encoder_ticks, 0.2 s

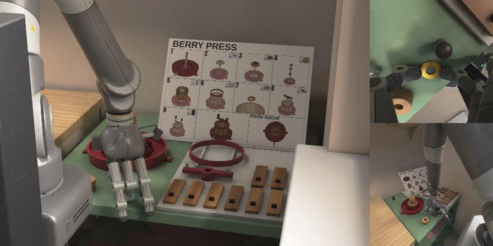R joints -26 29 -38 137 31 31 92, 406 -64 6, -3 -2 -100, -81 -58 4, 31, tips 0 -30 158, 30 106 170, 0 25 160, -30 105 171. Torso joints 694. Base. Camera -818 -509 683, 91 22 -36, 24 -97 1
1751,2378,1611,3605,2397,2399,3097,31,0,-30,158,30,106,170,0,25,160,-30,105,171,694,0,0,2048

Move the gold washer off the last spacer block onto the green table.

1749,2376,1610,3606,2396,2398,3099,28,0,-29,157,30,106,170,0,23,160,-30,105,171,694,0,0,2048
